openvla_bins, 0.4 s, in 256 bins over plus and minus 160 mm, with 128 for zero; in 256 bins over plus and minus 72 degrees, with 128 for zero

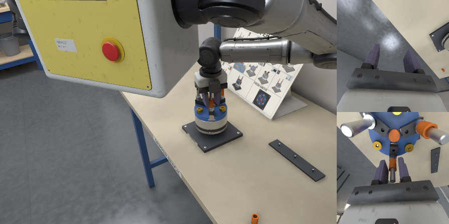R 145 -41 923, 11 81 58, 97 -20 9, 27. L -150 -166 1078, 11 81 58, 88 19 -44, 60. Base. Camera 698, -11 -81 -58

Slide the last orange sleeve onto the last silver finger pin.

126 114 118 128 128 128 73 128 128 128 128 128 128 162 128 128 128
